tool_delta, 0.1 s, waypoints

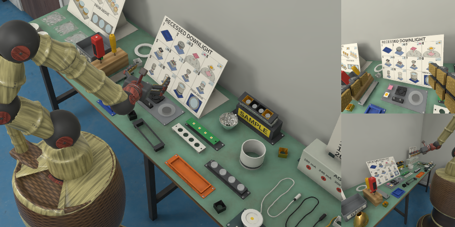R -84 1146 1240, 30 36 89, 88 25 -40, 125. Base. Camera 2287, -1 74 67, 100 1 0

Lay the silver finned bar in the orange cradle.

R501462530523491465452 B500500500
